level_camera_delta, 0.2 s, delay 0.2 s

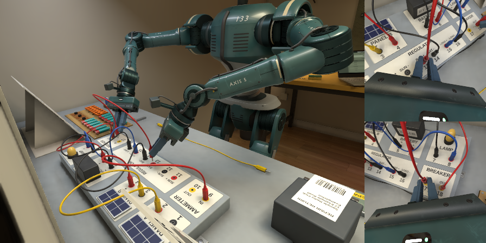R -263 313 712, -20 78 -60, -95 -1 30, 12. L -105 314 540, -64 76 3, 5 1 100, 12. Base. Camera 397, -3 39 92, 100 7 0

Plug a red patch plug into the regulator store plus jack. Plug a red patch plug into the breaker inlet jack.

R502521498499500499488 L501517499499500501488
